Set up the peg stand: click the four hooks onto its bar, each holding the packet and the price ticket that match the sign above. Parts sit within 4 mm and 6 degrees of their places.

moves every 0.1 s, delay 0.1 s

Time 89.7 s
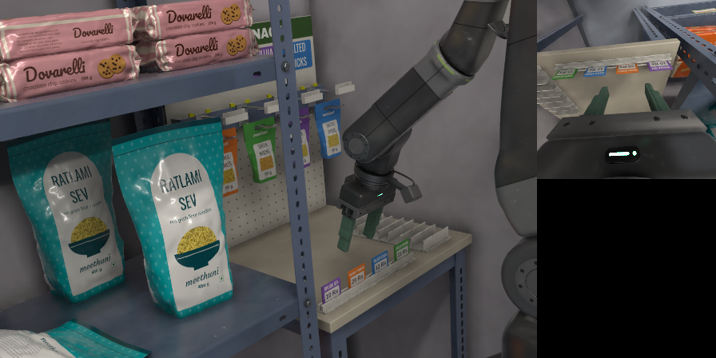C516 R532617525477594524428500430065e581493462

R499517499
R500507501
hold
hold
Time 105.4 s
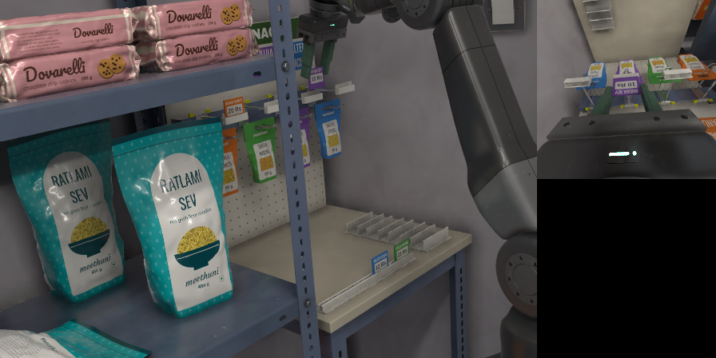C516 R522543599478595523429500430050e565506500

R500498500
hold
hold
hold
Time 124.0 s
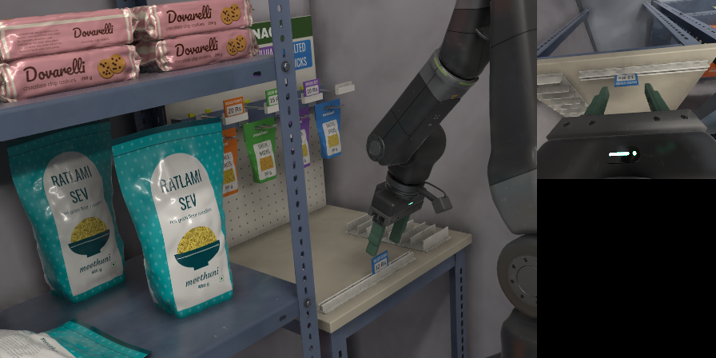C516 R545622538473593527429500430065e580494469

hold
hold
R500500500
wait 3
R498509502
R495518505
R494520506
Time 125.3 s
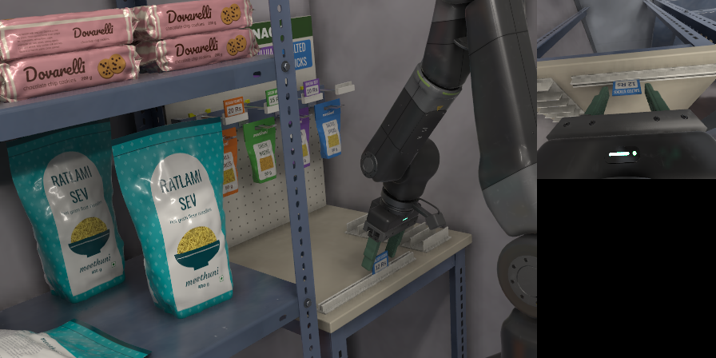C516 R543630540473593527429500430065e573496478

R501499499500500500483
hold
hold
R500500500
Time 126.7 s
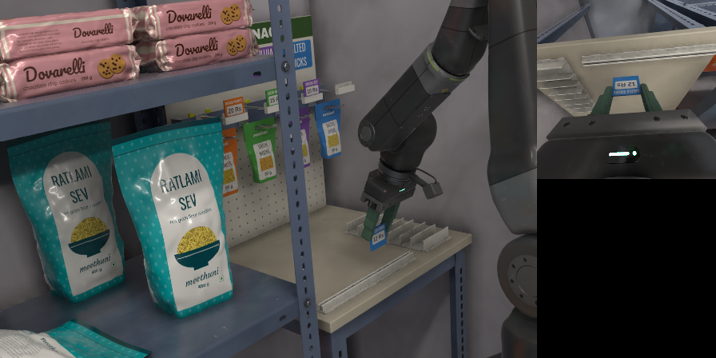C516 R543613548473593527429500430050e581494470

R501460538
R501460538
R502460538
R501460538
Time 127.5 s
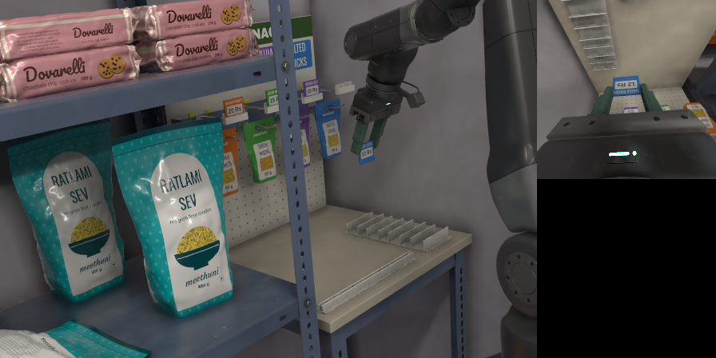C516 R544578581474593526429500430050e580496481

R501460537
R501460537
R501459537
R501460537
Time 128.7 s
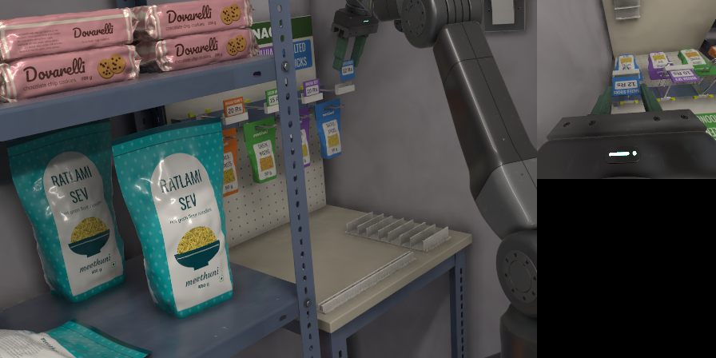C516 R542543619474593527429500430050e571513515

hold
R498504501501500501500
R496507503502500501500
R495507503
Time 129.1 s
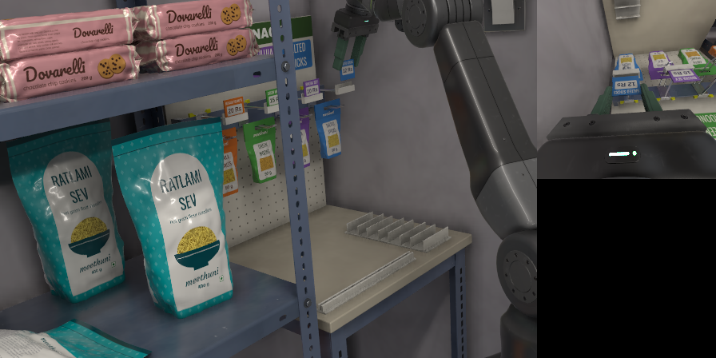C516 R541544620473592527429500430050e571513514

R496505502
R497503502
R499502501
R499503500
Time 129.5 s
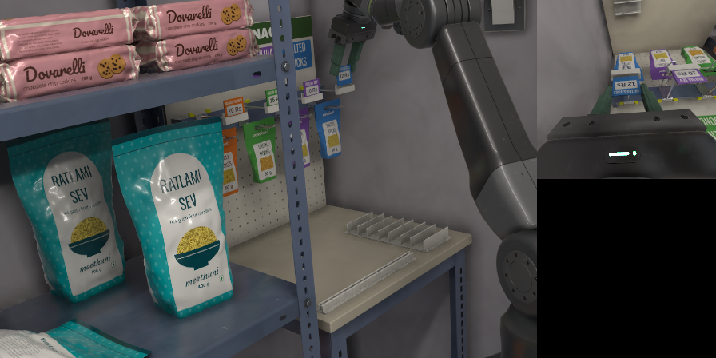C516 R540546621473592528429500430050e570514515

R500505500500500501500
R500506499
R501506498
R501504498
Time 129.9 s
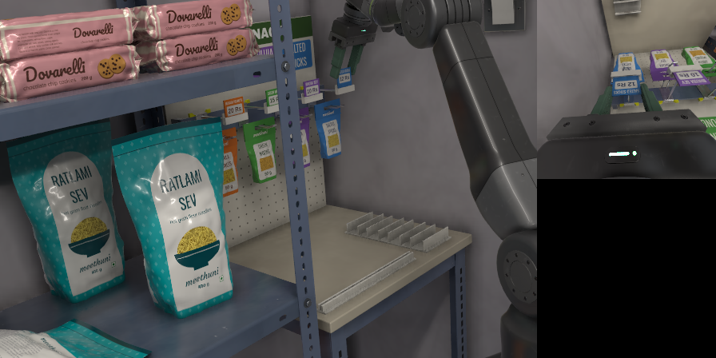C516 R540549621472592528429499430050e571513515

R501502498
R501502498
R501501498
hold
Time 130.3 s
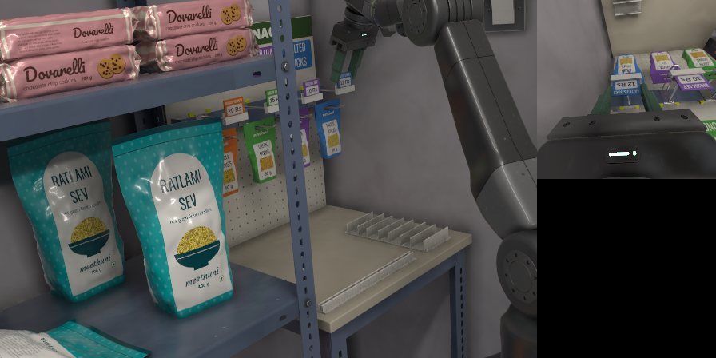C516 R540550621472592528429500430050e571513514

hold
R500501499500500500515
hold
hold
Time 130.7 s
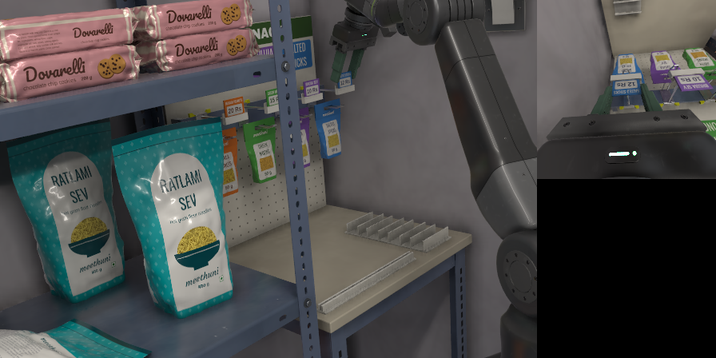C516 R540550621472592529429500430050e571512513

hold
hold
hold
hold
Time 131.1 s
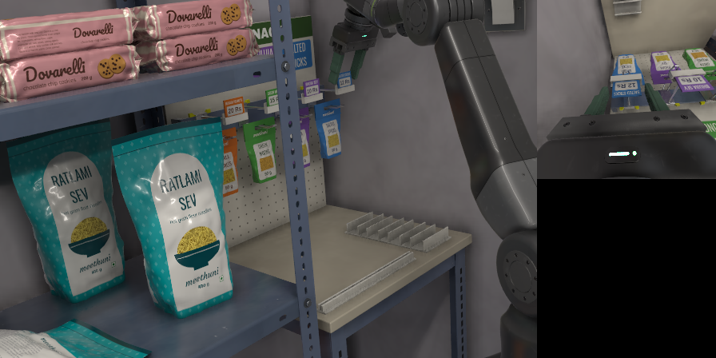C516 R540550621472592528429500430065e571513514

hold
hold
hold
R501499498
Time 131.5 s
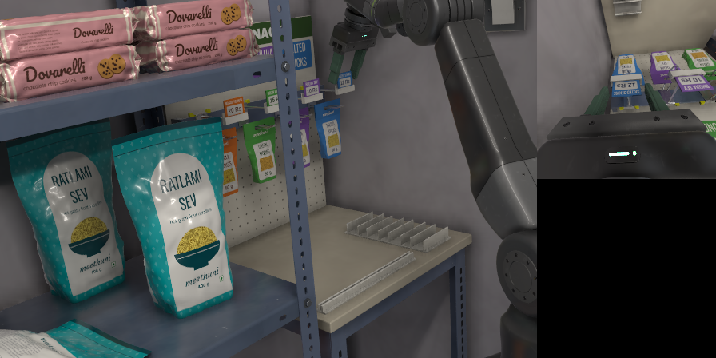C516 R540550621472592528429500430065e571513514

hold
hold
hold
hold
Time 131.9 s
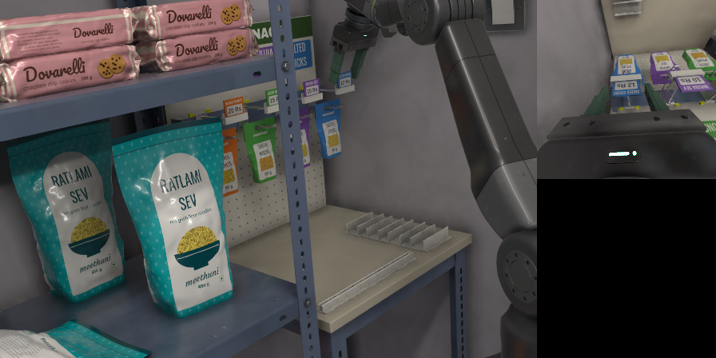C516 R540550621472592528429500430065e571512513

hold
R503487494
R506475487
R506471473501500501500
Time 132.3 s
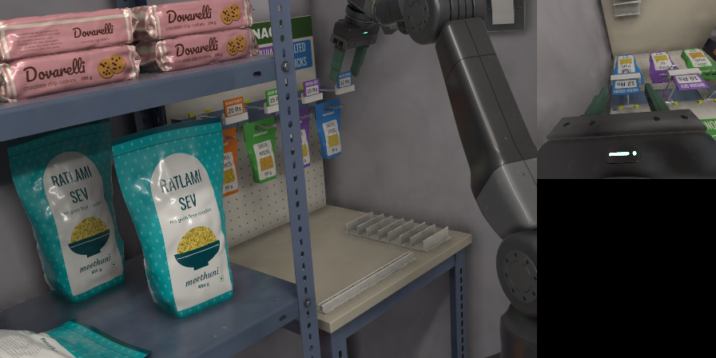C516 R541545618472592528429500430065e572511512

R503474461502500502521
R501476454503500502500
R500479455502500502500
R499485465501500502500
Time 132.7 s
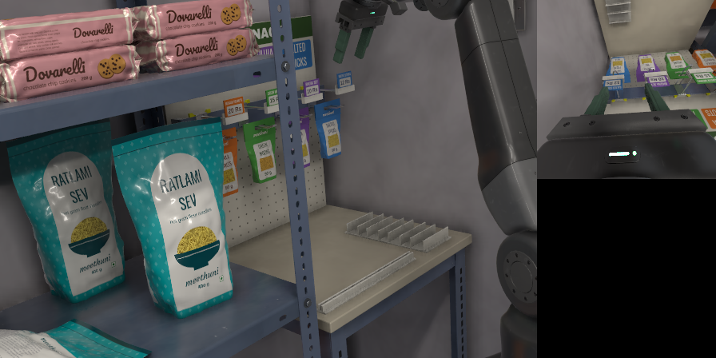C516 R542535601469590532429500430073e577500493

R499489477501500501500
R500494488
R500497494
hold
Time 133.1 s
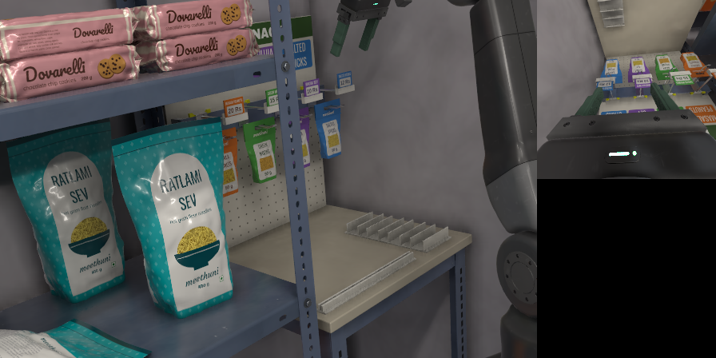C516 R542532594468589532428500430086e579498486

hold
hold
hold
hold
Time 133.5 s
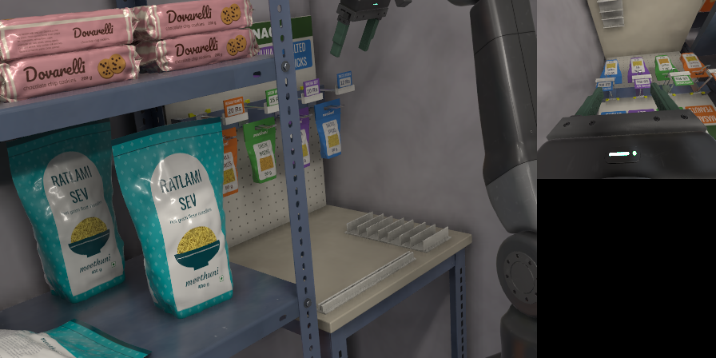C516 R542533594468589532429500430086e579498486

hold
hold
hold
hold
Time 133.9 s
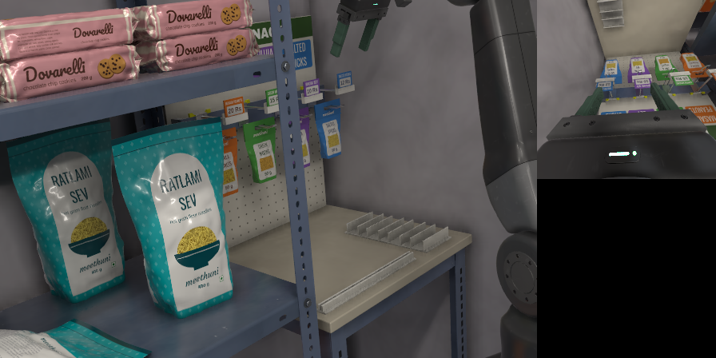C516 R542533594468589532429500430086e579498486

hold
hold
hold
hold
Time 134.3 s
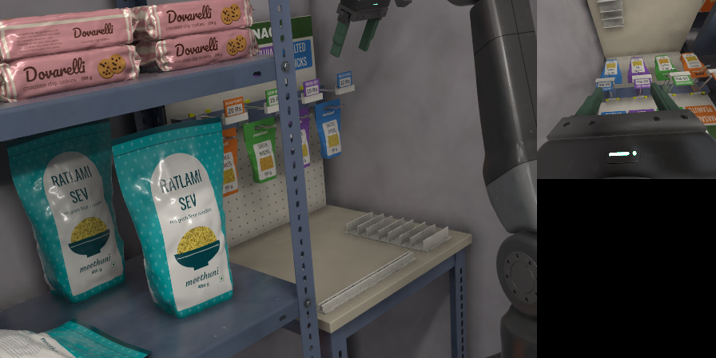C516 R542533594468589532429500430086e579498486

done
